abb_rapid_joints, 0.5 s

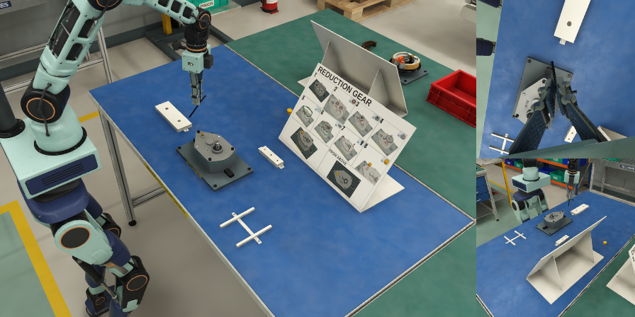R joints 33 30 39 106 -22 56 70, 481 -23 177, -7 0 -100, 81 58 -6, 5. Torso joints 423. Base. Camera -128 -1152 1057, 42 61 -67, 82 -57 -1
MoveAbsJ [33.0,30.3,38.7,105.5,-22.2,56.4,70.3], vmax, fine, tool0;
g_MoveTo 4.8;
Set_torso [423.1];
Set_base [0.0,0.0,0.0];

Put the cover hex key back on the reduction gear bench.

MoveAbsJ [28.3,43.6,44.0,91.0,-26.5,69.6,43.3], vmax, fine, tool0;
g_MoveTo 0.0;
Set_base [-0.2,-0.1,0.0];
